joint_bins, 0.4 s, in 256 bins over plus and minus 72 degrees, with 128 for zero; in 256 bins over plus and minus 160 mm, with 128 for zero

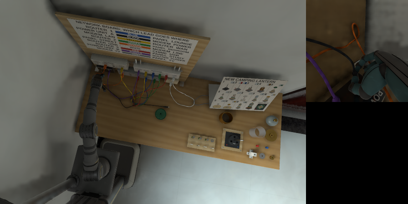R joints -12 58 -1 56 25 31 -120, 707 144 68, 69 -29 -66, -1 91 -40, 1, tips 13 29 90, 18 48 92, 6 38 53. Torso joints 504. Base. Camera 323 -300 1356, 19 2 -98, 18 -98 1

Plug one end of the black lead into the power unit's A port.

128 129 128 127 128 129 128 2 128 125 129 127 131 130 128 128 128 128 128 128 128
